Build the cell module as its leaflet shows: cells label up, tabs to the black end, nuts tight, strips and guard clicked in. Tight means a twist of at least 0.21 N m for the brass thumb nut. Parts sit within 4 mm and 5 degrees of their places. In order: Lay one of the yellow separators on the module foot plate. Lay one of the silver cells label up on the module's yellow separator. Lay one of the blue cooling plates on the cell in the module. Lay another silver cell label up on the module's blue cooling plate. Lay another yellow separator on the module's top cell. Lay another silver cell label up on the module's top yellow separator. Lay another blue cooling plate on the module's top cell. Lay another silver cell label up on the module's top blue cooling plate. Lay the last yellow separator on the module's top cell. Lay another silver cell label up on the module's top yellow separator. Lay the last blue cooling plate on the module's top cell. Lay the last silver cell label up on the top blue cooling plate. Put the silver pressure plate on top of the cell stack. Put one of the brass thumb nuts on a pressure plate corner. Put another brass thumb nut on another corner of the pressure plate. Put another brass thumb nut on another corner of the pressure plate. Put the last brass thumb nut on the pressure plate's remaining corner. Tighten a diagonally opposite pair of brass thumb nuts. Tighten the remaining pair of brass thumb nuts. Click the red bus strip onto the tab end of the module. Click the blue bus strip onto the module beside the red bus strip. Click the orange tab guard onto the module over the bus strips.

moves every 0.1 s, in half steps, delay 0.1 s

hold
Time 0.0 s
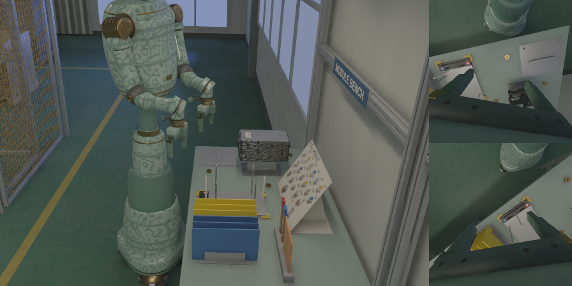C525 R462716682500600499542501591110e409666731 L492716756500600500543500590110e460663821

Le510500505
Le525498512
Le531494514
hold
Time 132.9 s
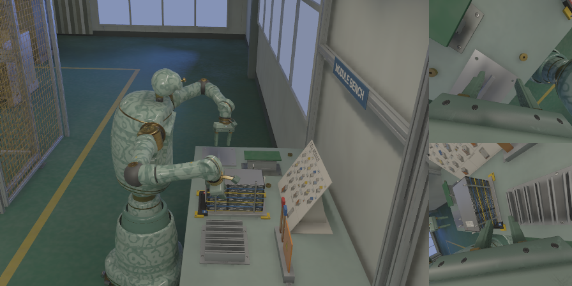C525 R515729618527581552500554416034e430700601 L514759792493599488405490471066e481694863

L484556597515542489500
L489566573512530493500
L493568542508516495500
L497566518
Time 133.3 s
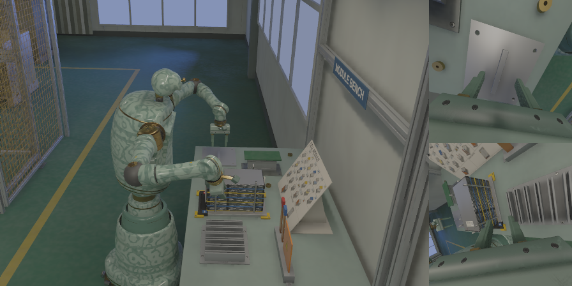C525 R515729618527581552500554416034e430700601 L511772811499600499400499499066e471699869

L498560506
L498552502
L500530500
hold
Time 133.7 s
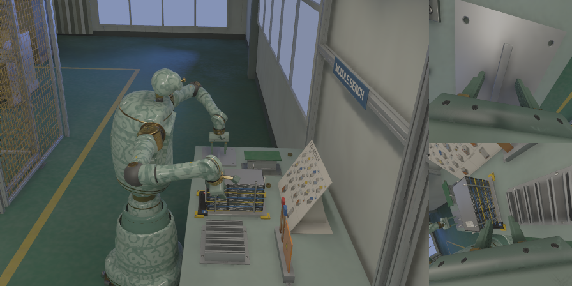C525 R515729618527581552500554416034e430700601 L510785812500600500400500500066e473703868

hold
L498500500500502500500
hold
L500500500500500500500
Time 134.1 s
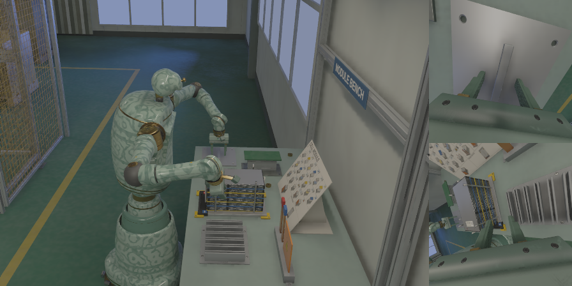C525 R515729618527581552500554416034e430700601 L511785812500600500400500500066e473703868

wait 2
L498498500500500500460
L498498500500500500460
L500498502500500500460
L500500502500500500475
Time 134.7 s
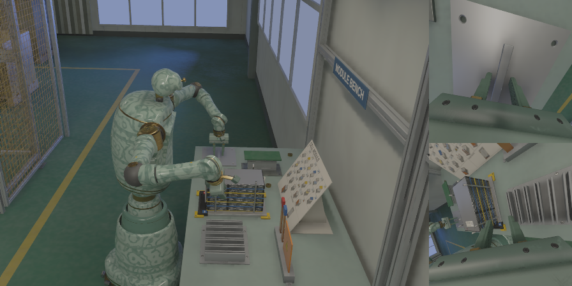C525 R515729618527581552500554416034e430700601 L511785812500600500400500500016e473703868

hold
hold
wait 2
L498486500
L498464500
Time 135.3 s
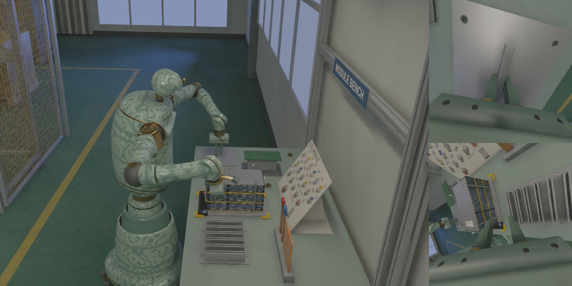C525 R515729618527581552500554416034e430700601 L510785812499600500400499500016e473703869

L502432498
L502402494e488460507
L503386488500496498500e492454503
L505382478500492498500e500456498
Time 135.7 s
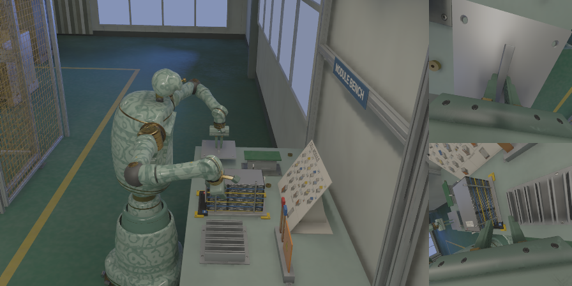C525 R515729618527581552500554416034e430700601 L511767811499600500400500499016e471696870

L513390459498476500500e525458480
L521408431498450500500e553460461
L528428408500432498500e576468441
L531444398500424498500e581474429
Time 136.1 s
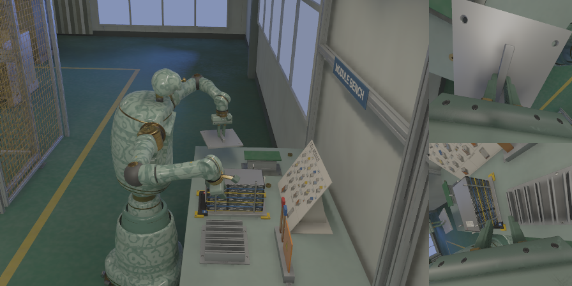C525 R515729618527581552500554416034e430700601 L515748798499600500407499464016e481688862

L531450394500420498500e579478419
L531450394498420498500e572482414
L529452392498420498500e564482410
L529452394498420500500e556482403
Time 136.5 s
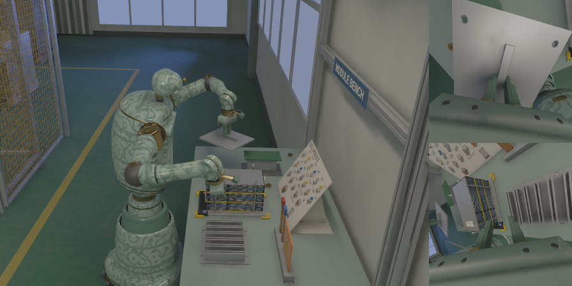C525 R515729618527581552500554416034e430700601 L522739775500600500447500415016e498684843

L531456394498422500500e549486401
L531462396498430498500e538486402
L529470398498442498500e530488402
L526476402498452498500
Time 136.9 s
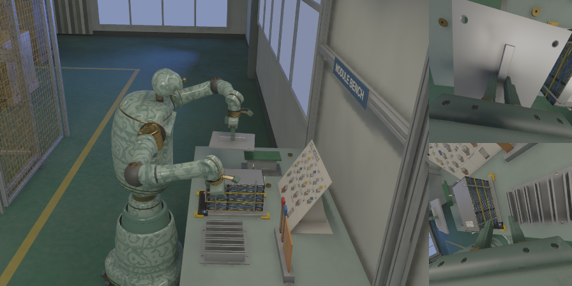C525 R515729618527581552500554416034e430700601 L530733752499600500500500400016e508682821

L526484406498462498500
L526492409498472498500
L523496417500480498500
L521496425500484498500
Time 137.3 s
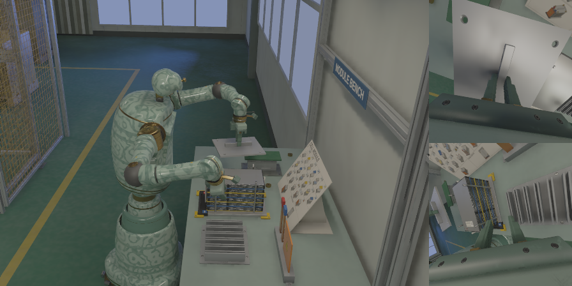C525 R515729618527581552500554416034e430700601 L536732733499600500524500403016e510682801

L515494447498488498500
L506492476
L500492496
hold
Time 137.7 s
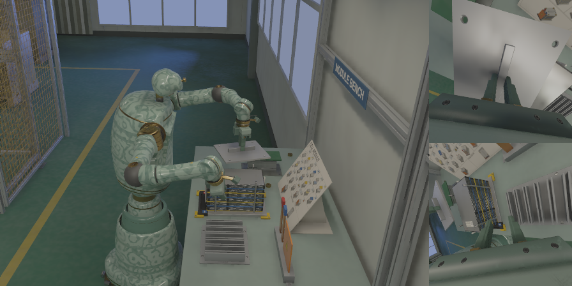C525 R515729618527581552500554416034e430700601 L538733726500600499529499404016e510683793

hold
B500500496
B501499483
B502499466
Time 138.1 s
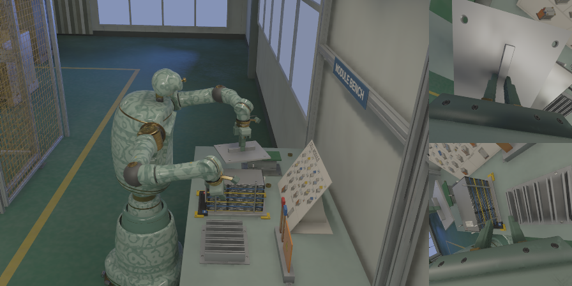C525 R512729615528581551498554416034e427700601 L538733723500600499527499404016e512683791

B502498452
B502497442
B502497438
B502498441
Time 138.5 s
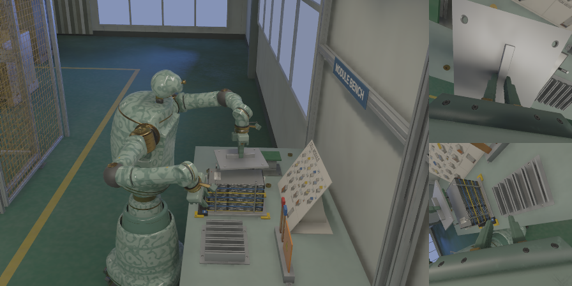C525 R491729599537581546484554417034e404700599 L534733700500600499511499401016e519683772

B502498450
B502498463
B501499480
hold
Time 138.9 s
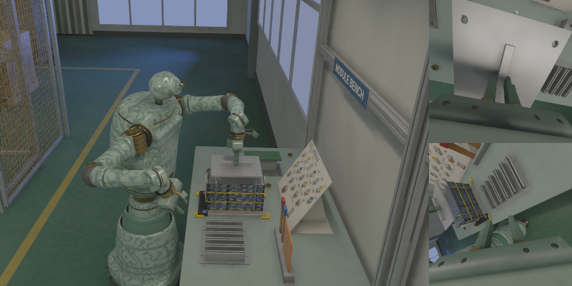C525 R475729589542581541475554420034e389700600 L529733685500600499499499400016e523683759

hold
hold
hold
hold
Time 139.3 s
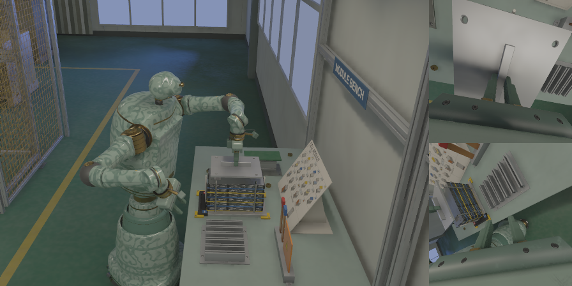C525 R475729590542581541475554420034e389700600 L529733686500600499499499400016e523683759

hold
L498494502
L498506502
L498518500
L498512500
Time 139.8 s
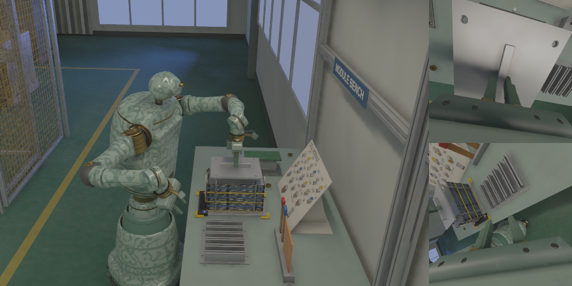C525 R475729590542581541475554420034e389700600 L529736686500600499499499400016e523685759

hold
hold
hold
hold
L500496504502500500500
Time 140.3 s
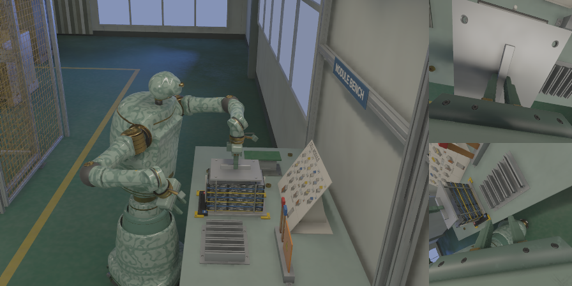C525 R475729590542581541475554420034e389700600 L529737686500600499499499400016e524685759

L500498504
L500498504
L498498502
L498500502
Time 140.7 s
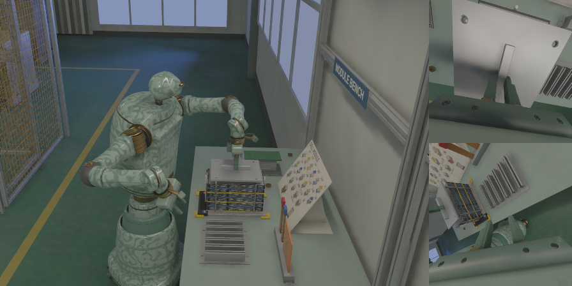C525 R475729590542581541475554420034e389700600 L529738686500600500499500400016e524686758

L498500502
L498500502
L498500502
L498498502
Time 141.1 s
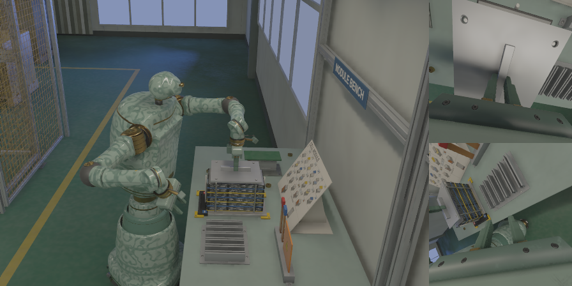C525 R475729590542581541475554420034e389700600 L529740686500600500499500400016e524687759

hold
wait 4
L498490500
hold
hold
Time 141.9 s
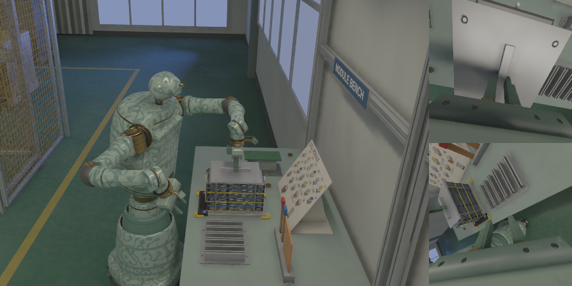C525 R475729590542581541475554420034e389700600 L529740686500600500499500400016e524687758

hold
L498502502
L498512502
L498514502
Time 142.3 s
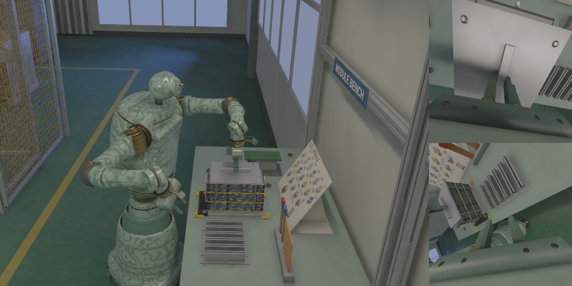C525 R475729590542581541475554420034e389700600 L529743686500600500499500400016e524688758

L498508502
L498502502
hold
L498494502
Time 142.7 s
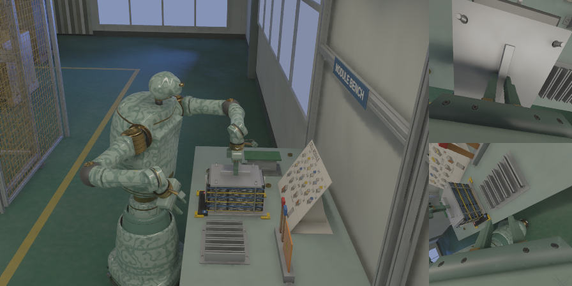C525 R475729590542581541475554420034e389700600 L529745686500600500499500400016e524690759

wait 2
L498502502500500500534
hold
L498500500
hold
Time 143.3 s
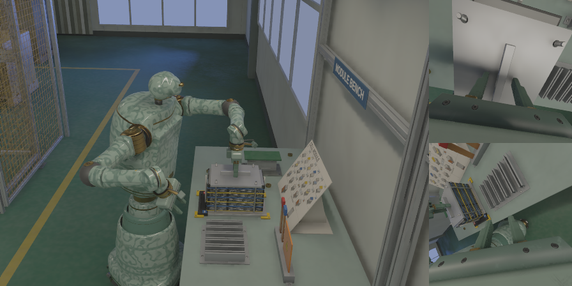C525 R475729590542581541475554420034e389700600 L529745686500600500499500400050e524690758

L500484504
L499456508
L506450534500498500500
L515470577500494500500
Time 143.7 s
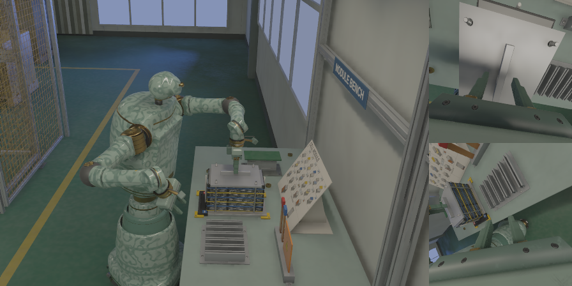C525 R474729590542581541475554420034e389700600 L530738689500600500500500400050e525686762

L521488608500494500500
L524496618500494500500
L522500620502494500500
L522502618502494500500
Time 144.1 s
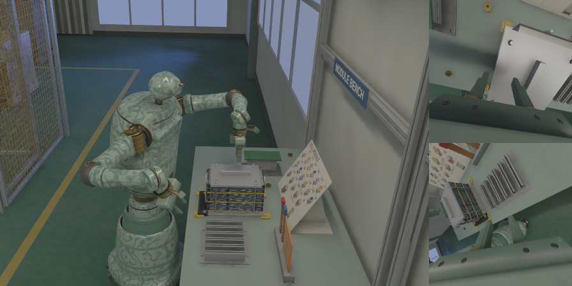C525 R475729590542581541475554420034e389700600 L534737714501600500504499400050e530685786

L524506618502494502500
L524512620502494502500
L522518618502492500500
L522520618502492500500
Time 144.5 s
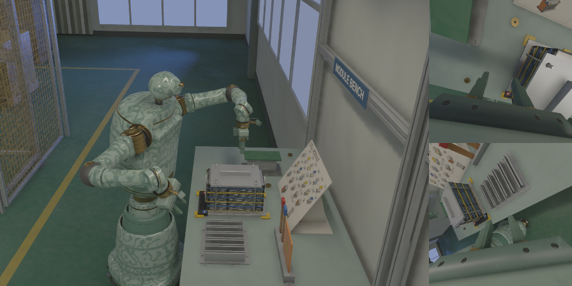C525 R475729590542581541475554420034e389700600 L539739739500600499509499400050e527687811

L522522618502494500500
L523522616502494500500
L523522616502494502500
L523522616502494502500
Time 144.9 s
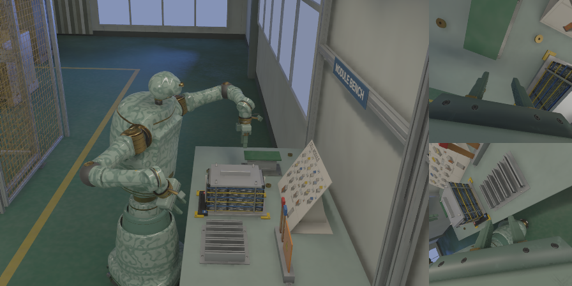C525 R475729590542581541475554420034e389700600 L544744764500600500514500401050e517690832

L524522618502494500500
L522524618502492500500
L523522616502492500500
L523522616502494500500
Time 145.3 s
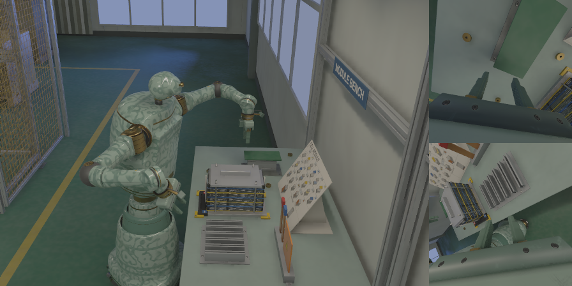C525 R475729590542581541475554420034e389700600 L549749790500600500519500402050e504694847

L523526614502494500500
L521536608502494500500
L518550589500494498500
L514568563500496498500
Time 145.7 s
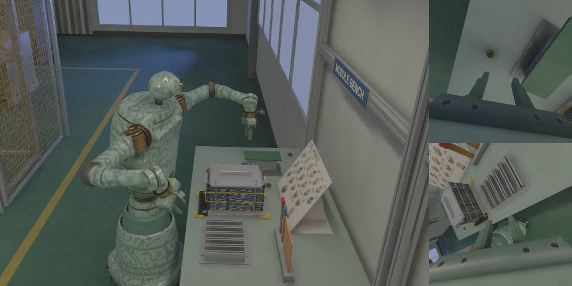C525 R475729590542581541475554420034e389700600 L554757812500600499523499403050e495698855

L507580541502498500500
L504584526502498500500
L503580516
L501572508
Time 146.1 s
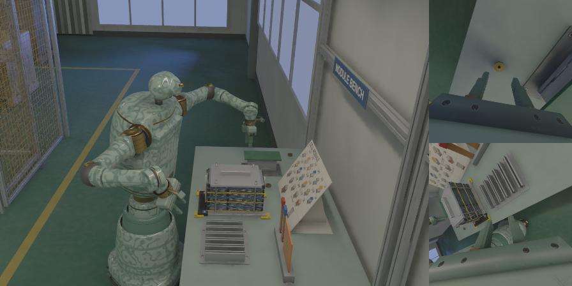C525 R475729590542581541475554420034e389700600 L555774819499600500525500403050e494702855

L500564502
L500556500
L500540502
L498518500
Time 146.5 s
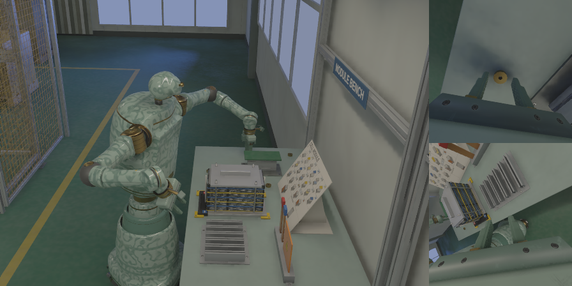C525 R475729590542581541475554420034e389700600 L555787819499600500525500403050e497704853

hold
hold
L500500502
L500500502500500500460
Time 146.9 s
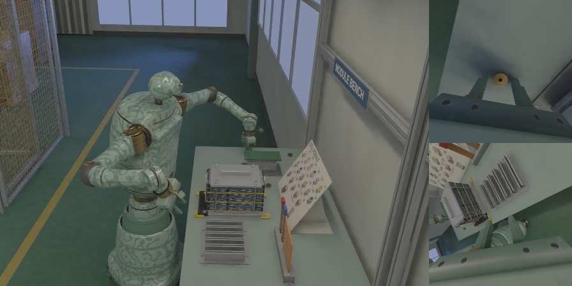C525 R475729590542581541475554420034e389700600 L555787819500600500525500403050e497704853

L500500500500500500460
L500498500500500500468
hold
L500484500
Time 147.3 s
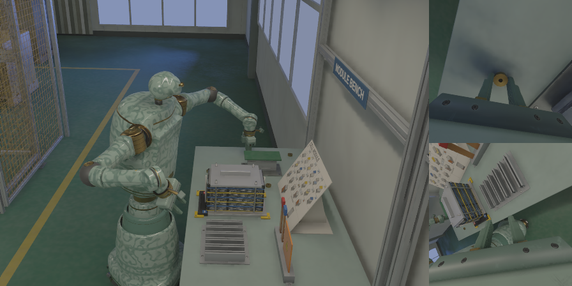C525 R475729590542581541475554420034e389700600 L555787819500600500525500403029e497705853

L498456498
L497430486500506500500
L494414464500516500500
L492420435500524500500e515476491
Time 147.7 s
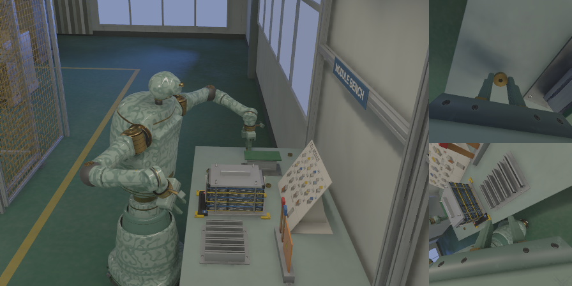C525 R475729590542581541475554420034e389700600 L554773816500600500519500402029e495702854

L492440409500528502500
L493454393500530502500
L491458389500530500500
L491458389500528500500
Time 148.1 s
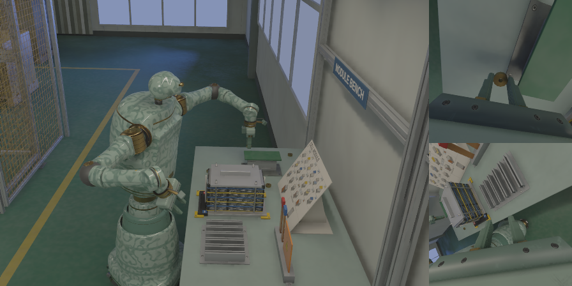C525 R475729590541581541475554420034e389700600 L553762794500600501497501400029e505698847

L491458389500528500500
L493458389498530500500
L493456389498530500500e551472429
L491458391500528500500e547468423
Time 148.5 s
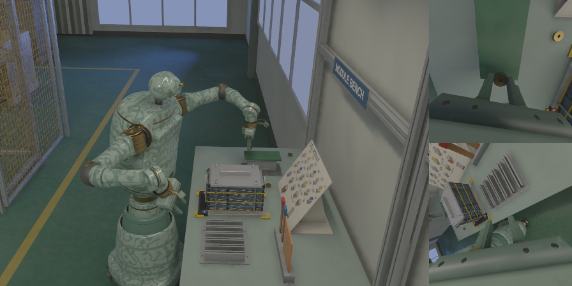C525 R475729590541581541475554420034e389700600 L552753769500600500475500403029e517693832

L491458391500528500500e544472415
L491458391498530500500e538474410
L491458389498530500500
L493460391498528500500
